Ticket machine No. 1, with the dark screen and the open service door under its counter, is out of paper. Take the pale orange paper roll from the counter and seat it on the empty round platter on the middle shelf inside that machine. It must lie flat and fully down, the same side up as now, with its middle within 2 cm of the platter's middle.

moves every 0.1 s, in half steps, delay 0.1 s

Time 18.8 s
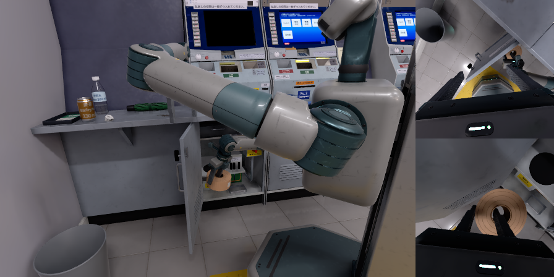C519 R500649511472592526569501572051e595598529 L472550473500600500557500582128e463497391

R500498502502502498500
hold
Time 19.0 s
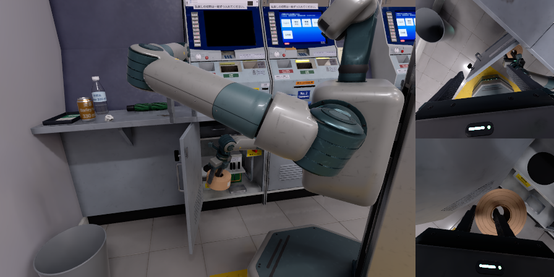C519 R500649512472592526570502571051e595598529 L472550473500600500557500582128e463497391

hold
R500500500502500498500
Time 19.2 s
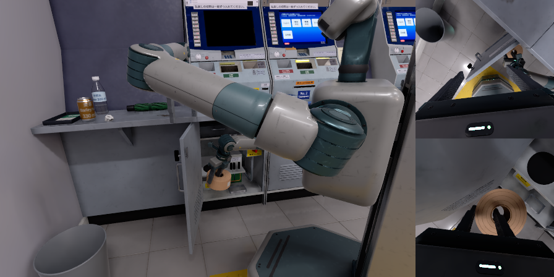C519 R500649511472592526570501571051e595598529 L472550473500600500557500582128e463497391

Re497510490
Re499526478
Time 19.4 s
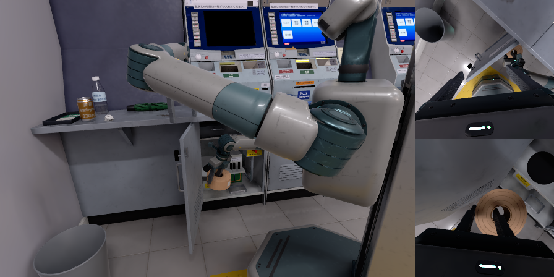C519 R500649511472593526570501571051e595598528 L472550473500600500557500582128e463497391

R500500500502500498500e502540466
Re503548459
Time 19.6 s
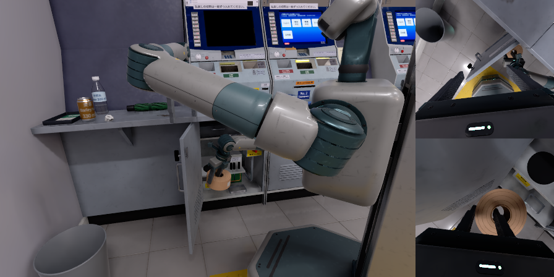C519 R500649511473593526570501571051e595601526 L472550473500600500557500582128e463497391

R500500500e502540464
Re501526478
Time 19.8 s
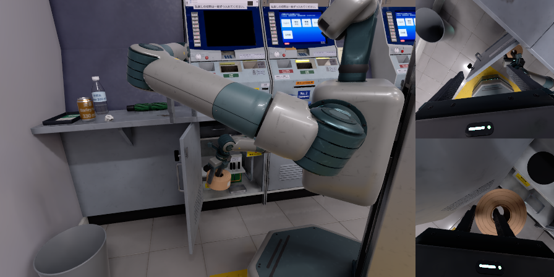C519 R500649511473593526570501571051e596605523 L472550473500600500557500582128e463497391

R500498502
hold
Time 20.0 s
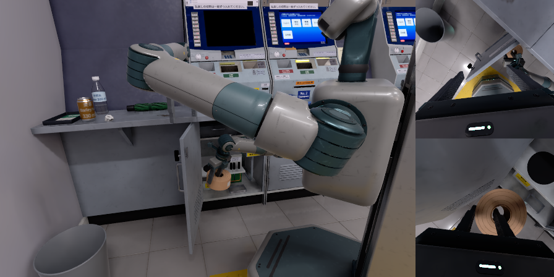C519 R500649511473593526570501571051e596607521 L472550473500600500557500582128e463497391

hold
R503500522e506482519
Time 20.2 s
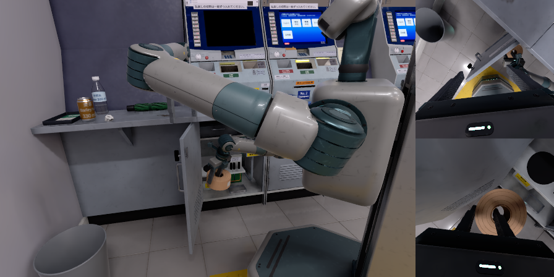C519 R500649511473593526570501571051e596607521 L472550473500600500557500582128e463497391

R506502546e515466538
R509504577504500498500
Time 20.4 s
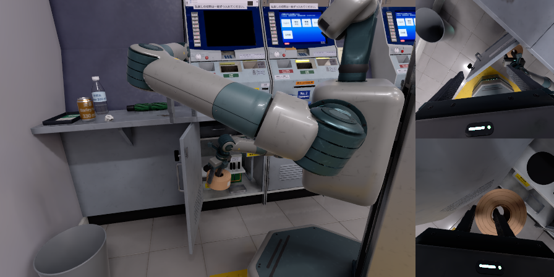C519 R500649514473593526570501571051e597605524 L472550473500600500557500582128e463497391

R512506599504500500500
R512506615
